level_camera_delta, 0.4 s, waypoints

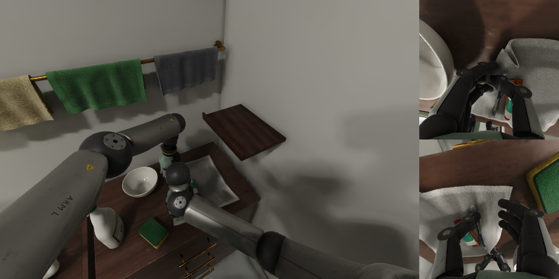R -107 656 326, -6 100 7, -91 -2 -40, 32, tips 0 -25 145, 23 25 147, 0 25 147, -23 25 146. L -180 668 481, -9 99 -11, 87 13 48, 2, tips 0 10 144, 23 6 143, 0 -10 148, -23 2 144. Base. Head -8 42. Camera 706, 0 67 74, 100 0 0

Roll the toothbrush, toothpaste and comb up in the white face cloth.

R487516497500512498501t500499500i500499500m500500500r500499500 L500500500500500500498t500488494i500501499m500511495r500501499 B500500500
